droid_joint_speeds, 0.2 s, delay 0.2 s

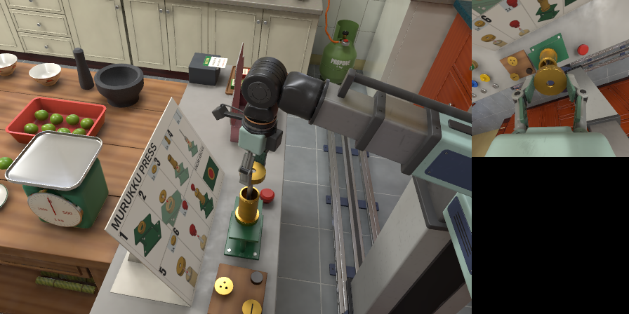R joints 100 98 67 67 0 -98 -168, -55 -580 244, 0 0 -100, -93 37 0, 56. Torso joints 694. Base. Camera 506 -571 826, -71 -6 -70, -14 99 5

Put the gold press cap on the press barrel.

[0.00, 0.00, 0.000, 0.000, 0.00, 0.00, 0.00, 0.51, 0.000, 0.000, 0.000, 0.00]
